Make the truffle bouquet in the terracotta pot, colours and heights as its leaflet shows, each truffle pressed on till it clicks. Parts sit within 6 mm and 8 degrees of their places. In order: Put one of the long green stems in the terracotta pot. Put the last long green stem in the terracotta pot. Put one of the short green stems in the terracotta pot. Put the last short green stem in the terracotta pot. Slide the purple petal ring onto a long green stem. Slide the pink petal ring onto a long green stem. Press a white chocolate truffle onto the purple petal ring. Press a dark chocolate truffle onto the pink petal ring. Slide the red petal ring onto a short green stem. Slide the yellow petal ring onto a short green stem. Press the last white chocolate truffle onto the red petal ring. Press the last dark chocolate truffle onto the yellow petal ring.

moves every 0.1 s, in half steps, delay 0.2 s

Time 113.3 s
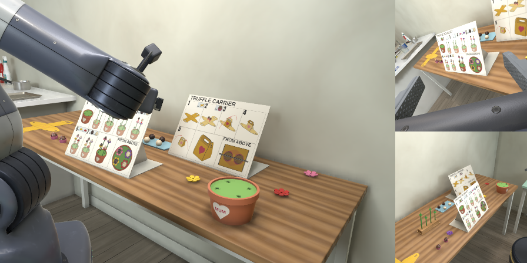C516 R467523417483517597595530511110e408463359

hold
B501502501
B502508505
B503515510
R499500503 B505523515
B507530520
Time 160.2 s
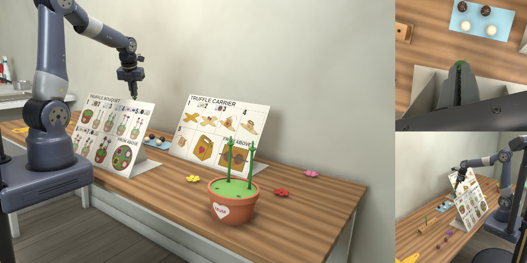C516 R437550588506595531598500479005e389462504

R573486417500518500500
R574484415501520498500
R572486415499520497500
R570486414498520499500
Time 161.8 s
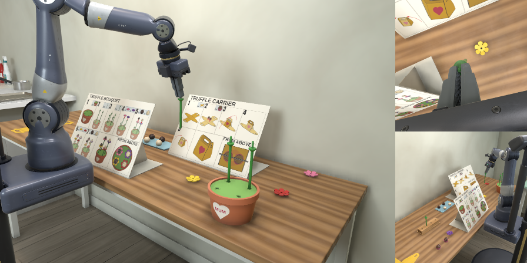C516 R493537507523595522570500428005e397463492

R554486401498518499500
R551486402500520500500
R551486402500520500500
R550486404498518499500
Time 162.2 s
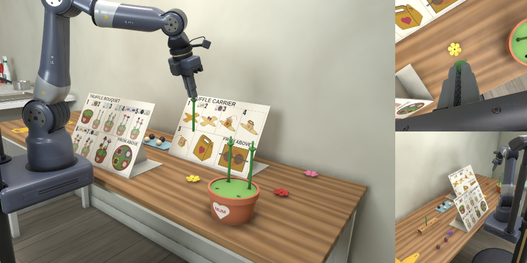C516 R504534485526595519558500419005e406465488

R550486404498518499500
R551490402498520499500
R551496402499520497500
R548506408501518498500
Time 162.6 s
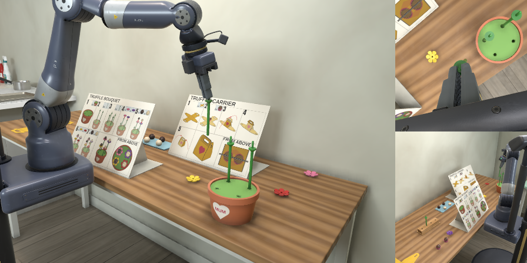C516 R514531466528595515548500412005e415468483

R547520411500516500500
R542538420498516499500
R534556434498514499500
R524572449498510499500
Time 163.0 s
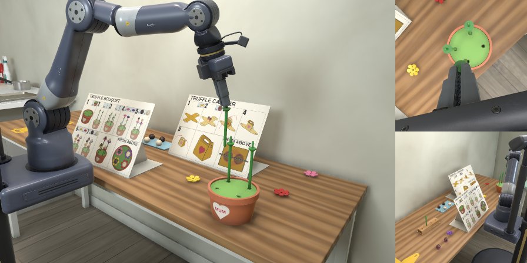C516 R525536444530595511534500406005e430478471

R516582468500506500500
R509574482501504498500
R503556493
R498532499
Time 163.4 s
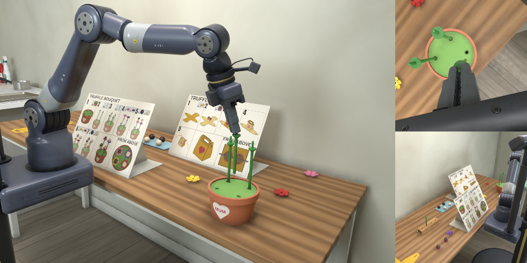C516 R530553435531595510529500404005e436484466

R497512501
hold
hold
hold
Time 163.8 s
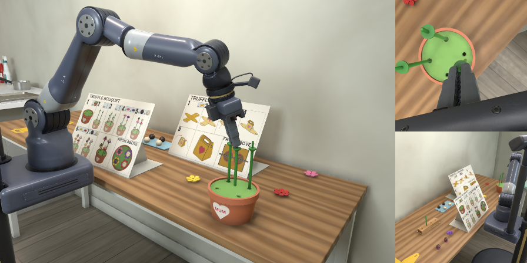C516 R530557435531595509529500404005e436485466

hold
R498498504
R497498505
R496498505
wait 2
R507510503
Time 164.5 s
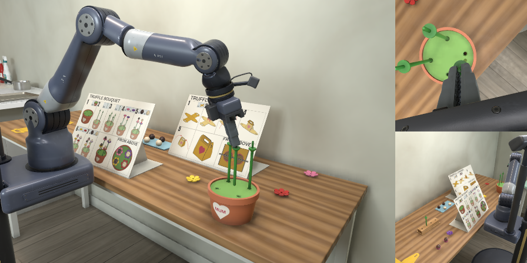C516 R529557436531595509529500404005e436484466

R515522505
R517526506
R513522504
R505520503
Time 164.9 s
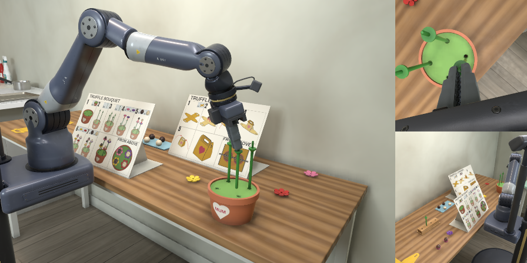C516 R532561436531595509529500404005e439487466

R500524500
R497528501
R497530501
R497534501
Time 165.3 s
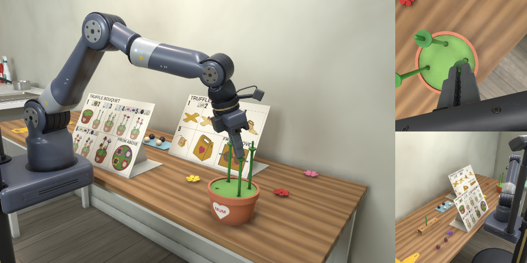C516 R533567437531595509529500404005e440489465

R497536501
R500530500
R499522502
R497510501
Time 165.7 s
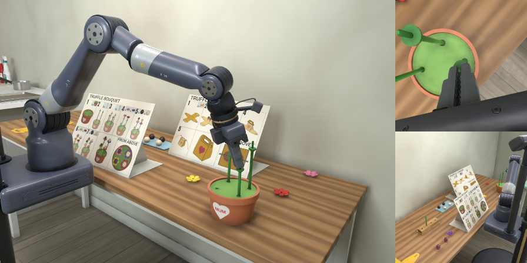C516 R533574436531595509529500404005e442491465

hold
hold
hold
R499500502499500502516
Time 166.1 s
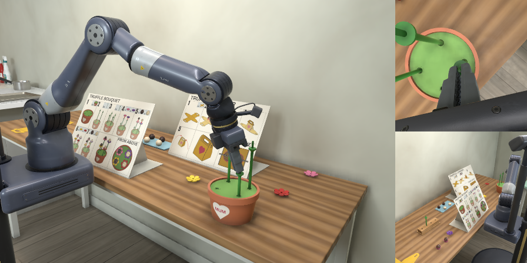C516 R533576437532594510529500404005e442491464

hold
hold
hold
R497488501
R497474501
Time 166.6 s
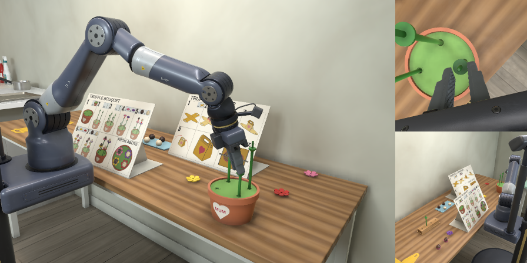C516 R533576437531595509529500404021e442491464

R496454505500500500510
R489438515500498500500
R475440534500494500500
R456454559500488500500
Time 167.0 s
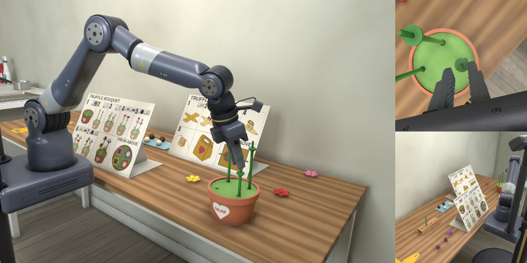C516 R533569437531595509529500404028e440488466

R446468576500484500500
R437472585500482500500
R436476587500482500500
R435476589500482500500
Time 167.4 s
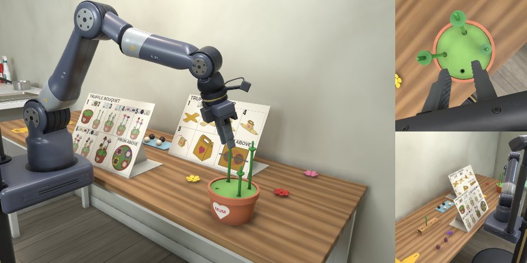C516 R523560451530595512538500408031e428477474

R436476587499482502500
R435476586499482502500
R435476586502482501500
R436476587502482501500
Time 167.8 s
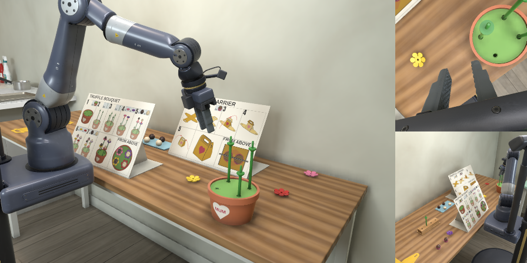C516 R509554470528595515550499414031e414468483

R436476587501482503500
R436476587501482503500
R436476587500480500500
R437476585500482500500
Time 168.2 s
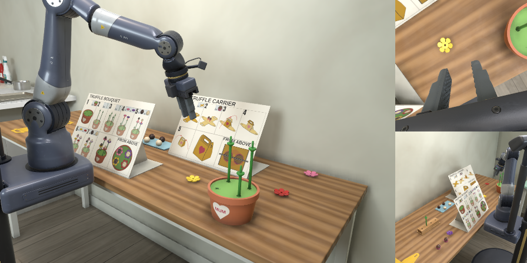C516 R495549489525595519562499421031e400463490

R436476587502482501500
R435476589502482501500
R436478587502482501500
R437478585502480501500
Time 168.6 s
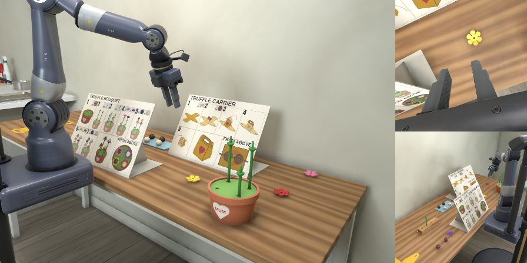C516 R481544509523595522572499431031e386461492

R436480587501480503500
R438484588501482503500
R438486588502482501500
R436490587502482501500
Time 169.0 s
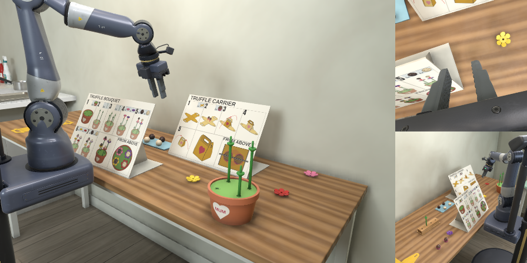C516 R467540528519595525581499441031e377461491

R435494589502482501500
R435498589502482501500
R435500591501480503500
R437504590499480502500
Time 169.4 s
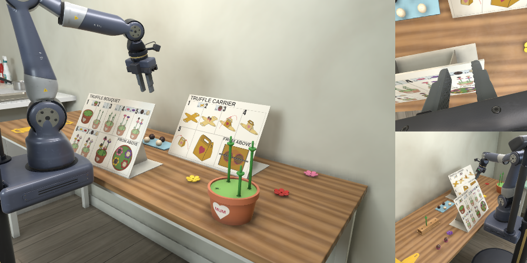C516 R453538547516595528588499453031e374462487

R437508590502482501500
R435510589502482501500
R435512589502482501500
R438516588502482501500
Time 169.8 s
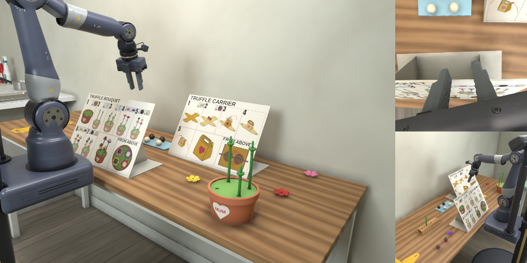C516 R439539567511595529594499466031e378461489

R437520590502480501500
R438520588501482503500
R437520590501482503500
R438520588502482501500
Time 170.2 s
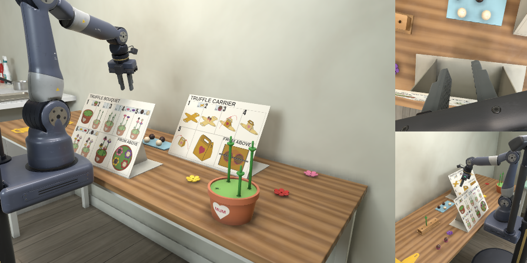C516 R425543586507595530598499480031e384461498

R438520588502482501500
R438518588502482501500
R437520590502482501500
R435520589502482501500
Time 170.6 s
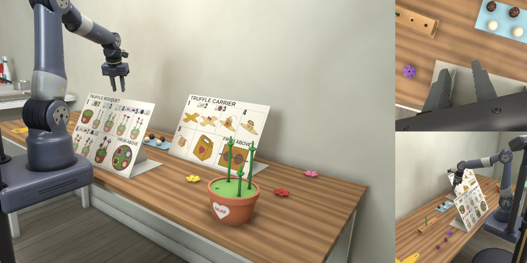C516 R411548605503595531600500493031e386464512

R437520585502482501500
R438520588502482501500
R438520588502482501500
R437520585500482500500
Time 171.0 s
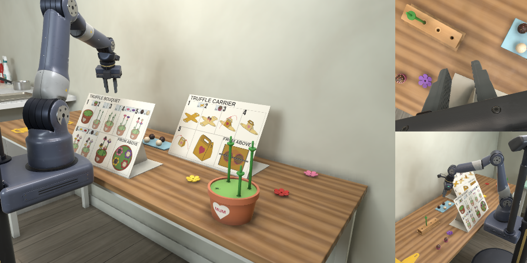C516 R396552624498595531600500507031e385469529

R437522585500482500500
R442526581501482503500
R449540571501484503500
R459558558502488501500
